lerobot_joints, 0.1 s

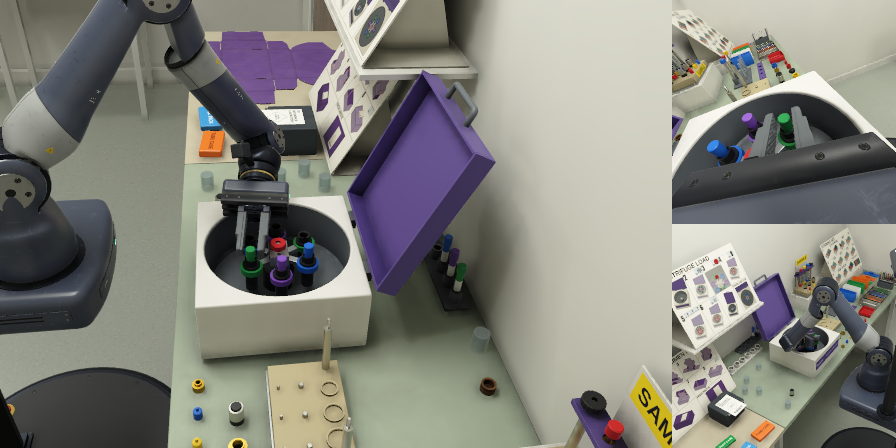R joints -18 49 98 -58 88 -30, 423 -82 141, -15 -93 -33, -99 16 0, 23. Torso joints 494. Base. Camera 400 -862 792, 16 78 -61, 99 -16 6
{"j1.pos": -17.6, "j2.pos": 48.8, "j3.pos": 97.7, "j4.pos": -57.7, "j5.pos": 87.7, "j6.pos": -29.7, "grip.pos": 21, "t1.pos": 493.9, "forward.pos": 0.0, "left.pos": 0.0, "turn_left.pos": 0.0}

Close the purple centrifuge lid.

{"j1.pos": -17.6, "j2.pos": 48.8, "j3.pos": 97.7, "j4.pos": -57.7, "j5.pos": 87.7, "j6.pos": -29.7, "grip.pos": 21, "t1.pos": 493.9, "forward.pos": -0.1, "left.pos": -0.2, "turn_left.pos": 0.0}
